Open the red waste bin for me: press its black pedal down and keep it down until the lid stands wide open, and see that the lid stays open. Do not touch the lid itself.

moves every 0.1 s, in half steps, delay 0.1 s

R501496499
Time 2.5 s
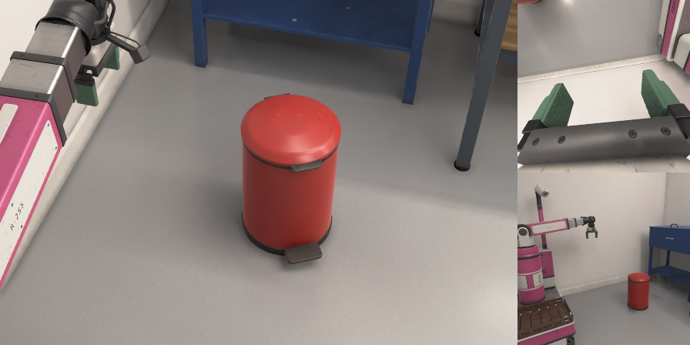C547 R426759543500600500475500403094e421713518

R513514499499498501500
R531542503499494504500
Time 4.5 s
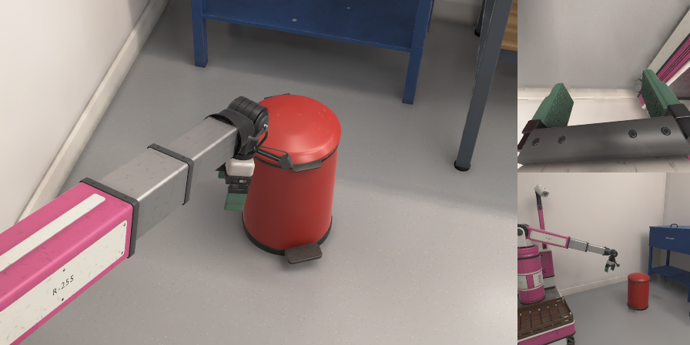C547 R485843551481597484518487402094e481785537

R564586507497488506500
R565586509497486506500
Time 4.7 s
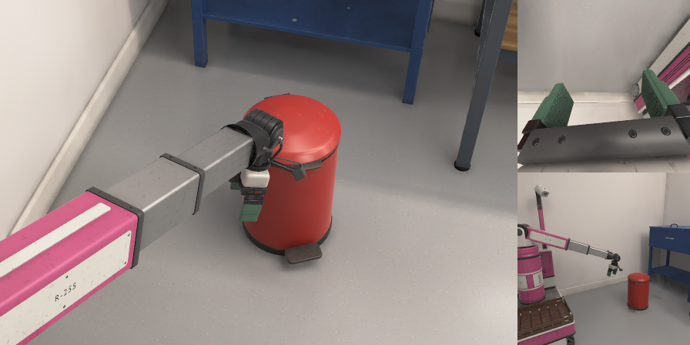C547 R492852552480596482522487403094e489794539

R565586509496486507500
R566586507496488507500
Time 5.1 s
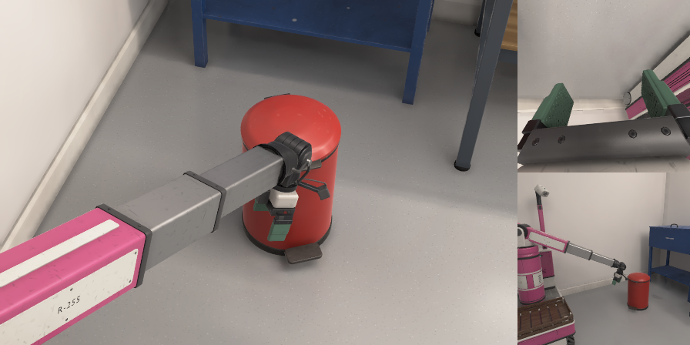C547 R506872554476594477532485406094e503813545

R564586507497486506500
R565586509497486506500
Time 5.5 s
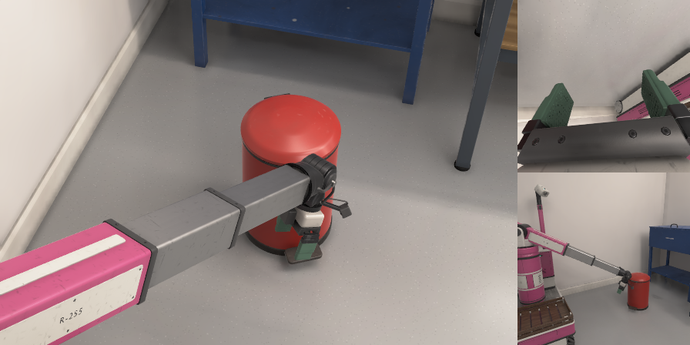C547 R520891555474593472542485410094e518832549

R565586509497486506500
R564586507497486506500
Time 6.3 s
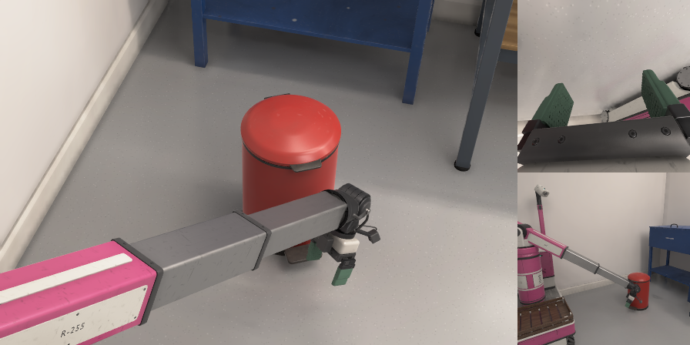C547 R539918558473590465554484417094e539861558

R500496500501500501500
hold
R500500506
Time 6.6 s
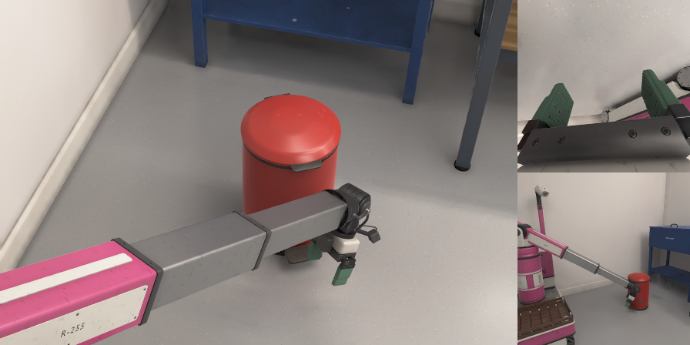C547 R539917558472590465554485417094e539861557

R499516524
R499532547500498500500
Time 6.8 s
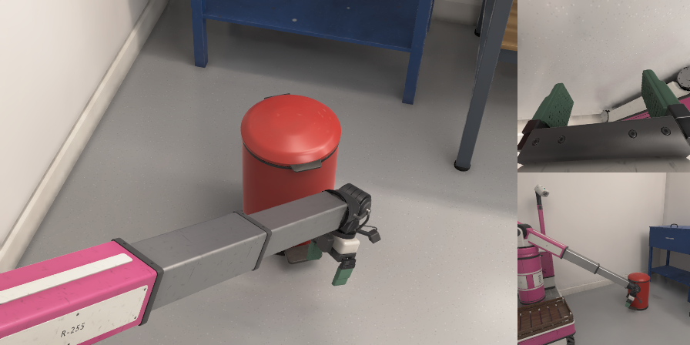C547 R539918558472590465554485417094e540861558

R499546564
R497556574
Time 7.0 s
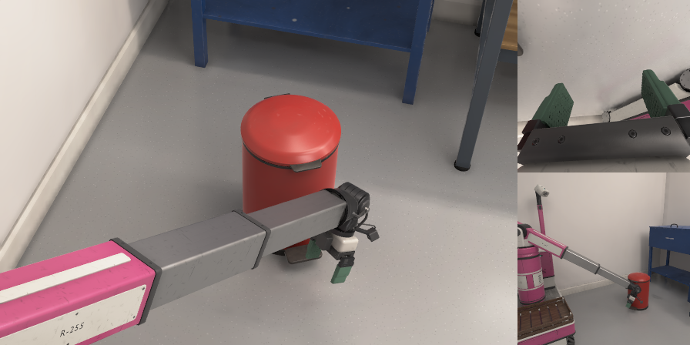C547 R539921563472590465555485418094e539865562

R496564575500498500500
R497566568
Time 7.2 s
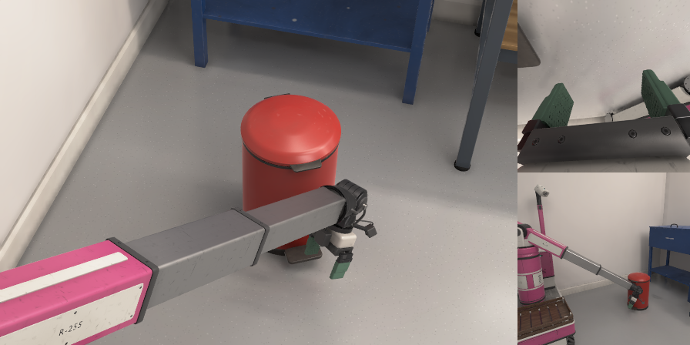C547 R539927571472590465555485418094e540871570

R500558548
R499546530
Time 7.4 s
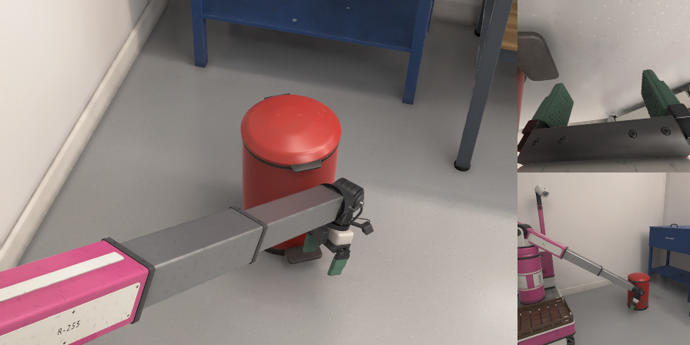C547 R538935578473589464556484418094e540878578

R499534516503500500500
R499524507
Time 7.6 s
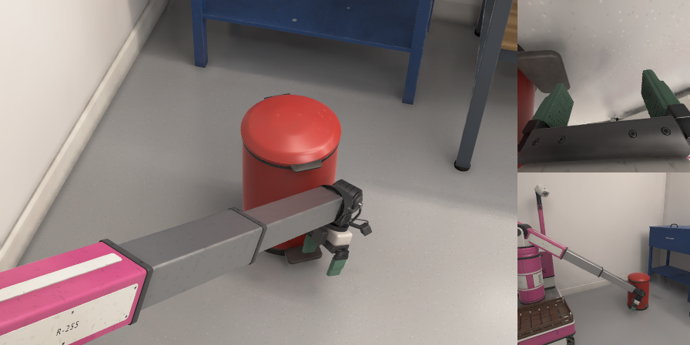C547 R538940582473589464556484418094e540883581

R501516501
R500510500
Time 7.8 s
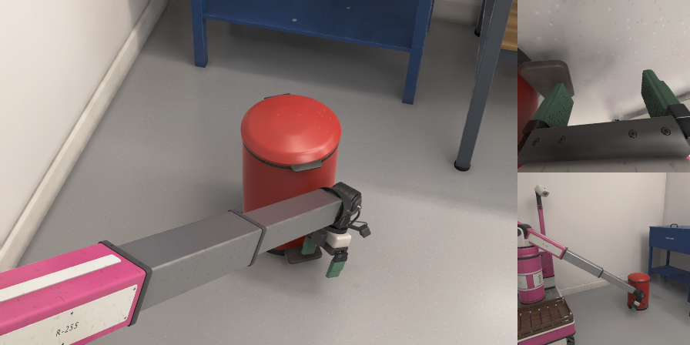C547 R538944583473590465556485418094e540886582

R500504500
hold
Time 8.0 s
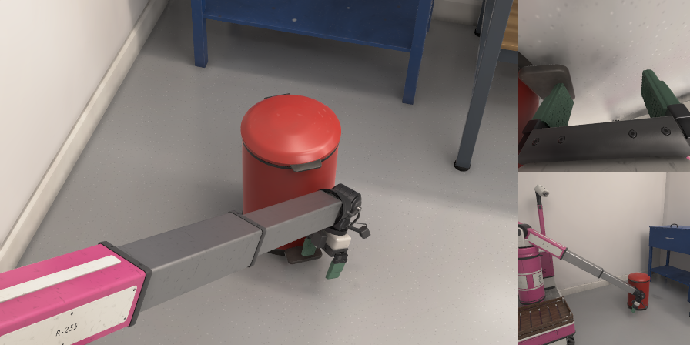C547 R538945583473590465556486418094e540887582

hold
R500512500499500499500
R500526500
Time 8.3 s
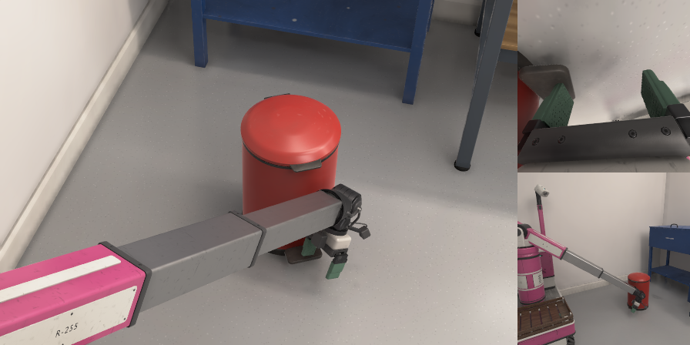C547 R538945583472590466556486418094e540887582

R500564500
R499592499
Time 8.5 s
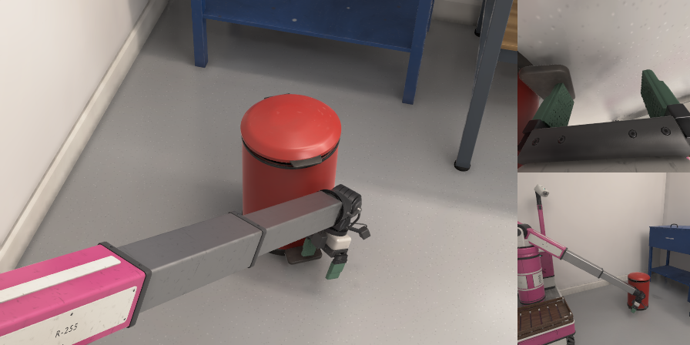C547 R538946583472590466556487418093e540888582

R500562497
R500512497
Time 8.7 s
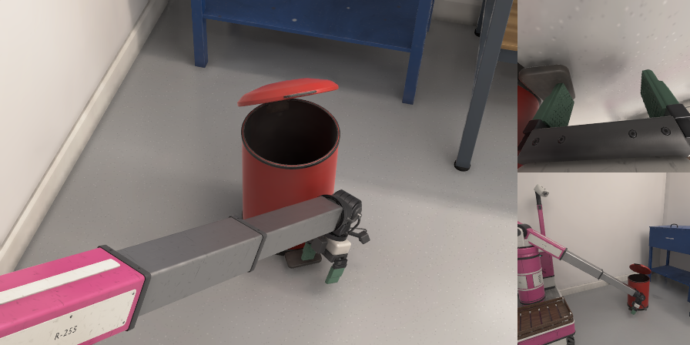C547 R538952583471590468557489418093e541894581

R500500497
R499504499
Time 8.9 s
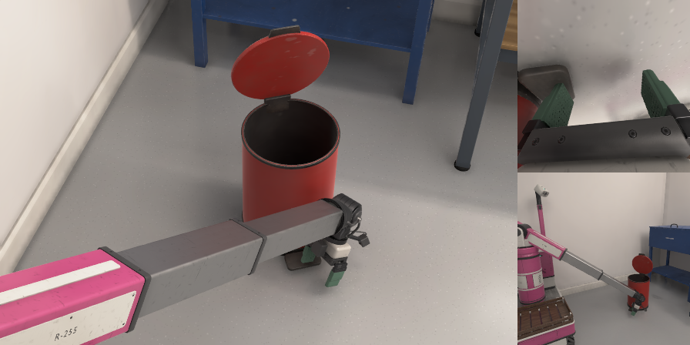C547 R538952583471590468556489418094e541894581

hold
hold
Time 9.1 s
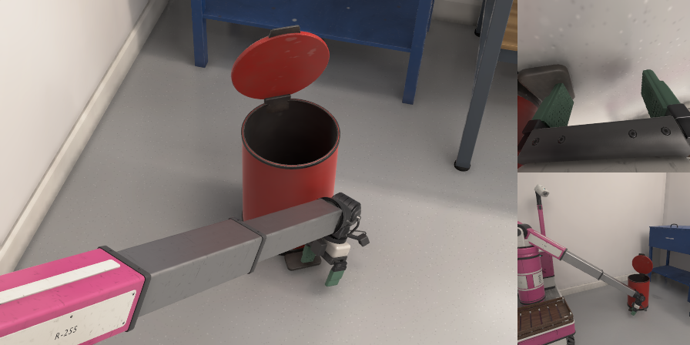C547 R538952583472590467556487418094e540894582

hold
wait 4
R500484497
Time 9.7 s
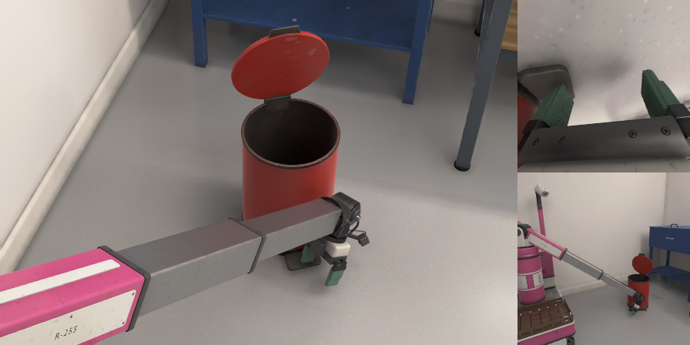C547 R538952583472590467556487418094e540894582

R501460493
R504426484
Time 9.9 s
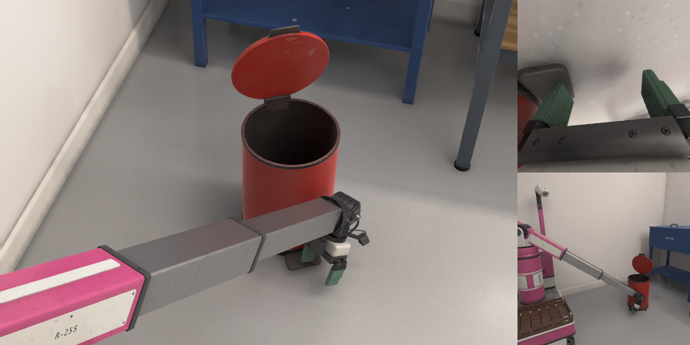C547 R538950583473590466556486418094e540893582

R507408473
R511404458
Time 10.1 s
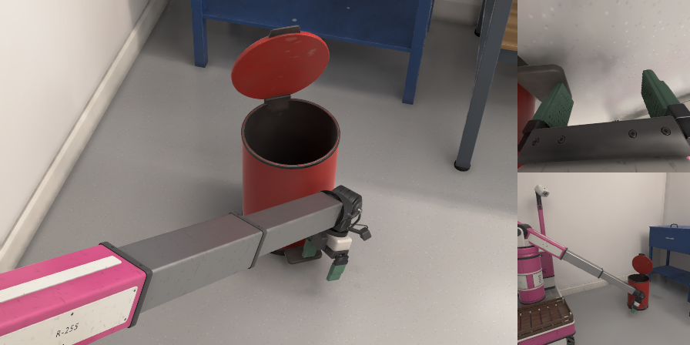C547 R539942581473590465556485418094e540887580

R514410446
R518418439
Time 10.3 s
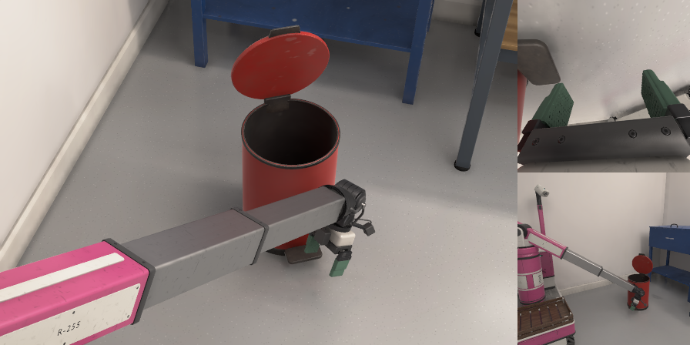C547 R540932576473590465556485418094e541878576

R520426429
R520432424
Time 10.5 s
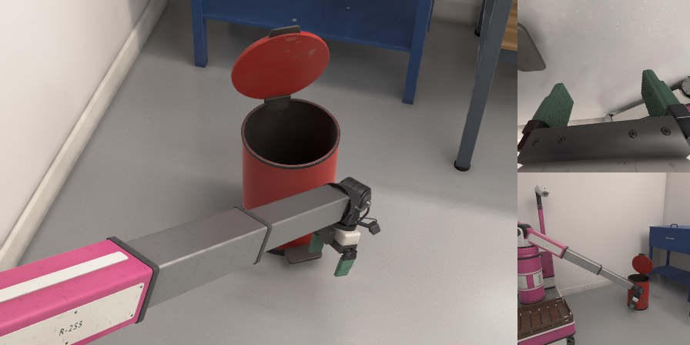C547 R542924569473590465556485418094e542869570

R520436424
R520448432
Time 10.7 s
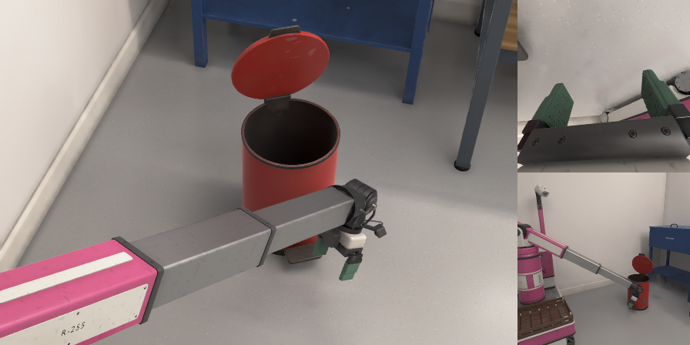C547 R544917561473590465556485418094e544862562

R516462448
R509480469
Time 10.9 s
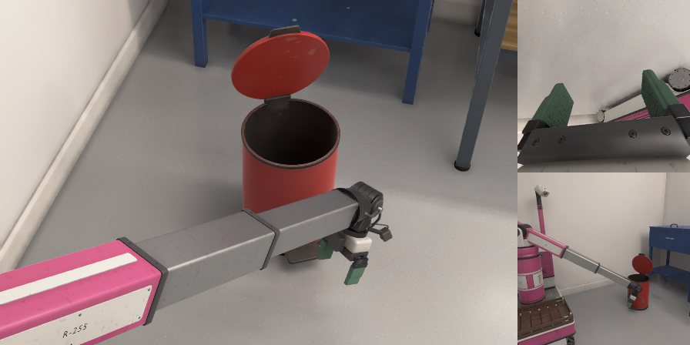C547 R546912554473590465556485418094e545857555

hold
R500496500
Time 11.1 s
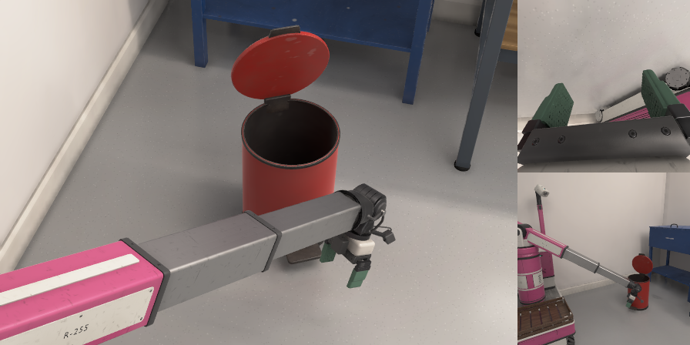C547 R547911551473590465556485418094e546855551

hold
hold
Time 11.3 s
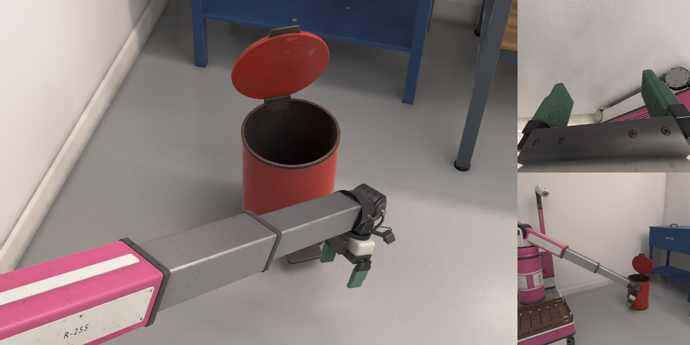C547 R547911551473590465556485418094e546855551

hold
hold
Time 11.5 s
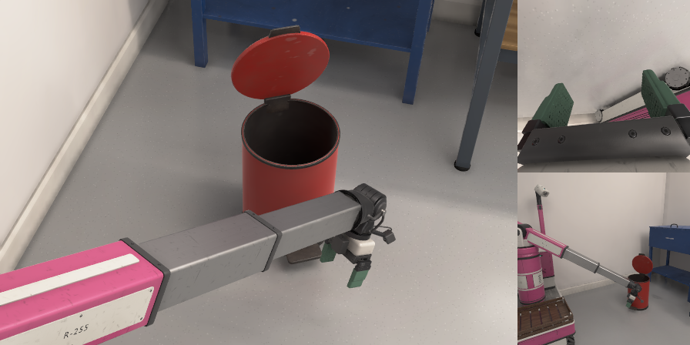C547 R547911551473590465556485418094e546855551

R499496499
hold
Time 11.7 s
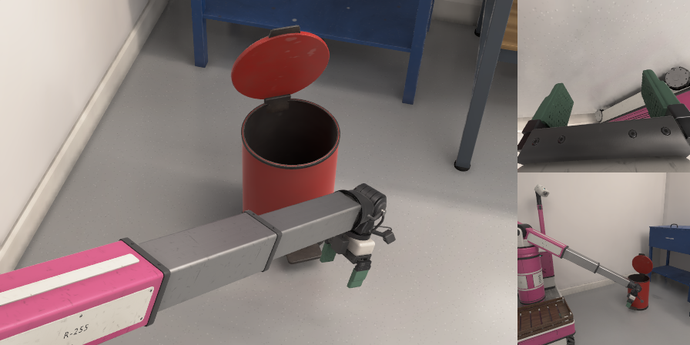C547 R547911551473590465556485418094e546855551

R500496500
hold
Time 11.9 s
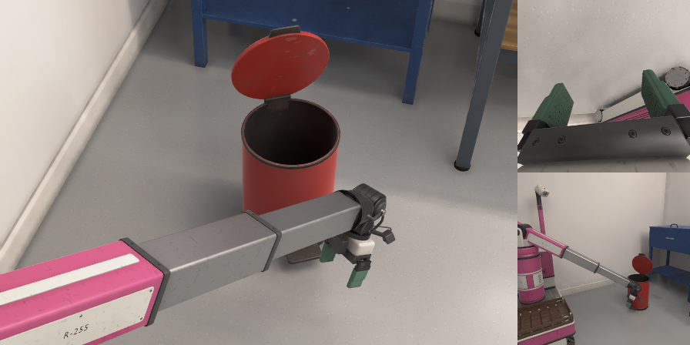C547 R547911551473590465556485418094e546855551

hold
hold
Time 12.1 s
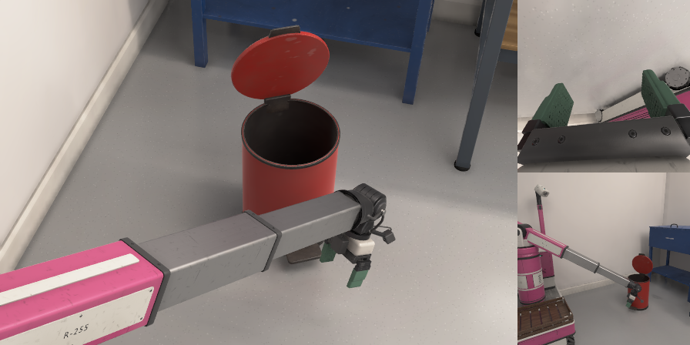C547 R547911551473590465556485418094e546855551

done
